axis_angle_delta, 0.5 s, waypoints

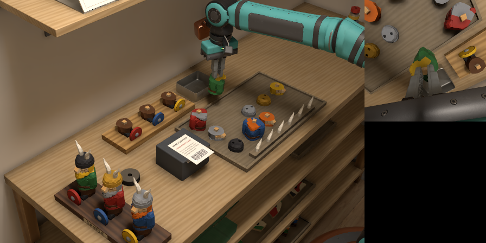R 712 112 144, 0 0 -100, 29 96 0, 11. Base. Camera -240 1190 1043, 57 -55 -61, -68 -73 3

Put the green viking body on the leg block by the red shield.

position: 4.4 17.8 0.6; rotation: 0.01 0.00 -1.00 38.2; gripper: 0.0
base: 0.0 0.0 0.0
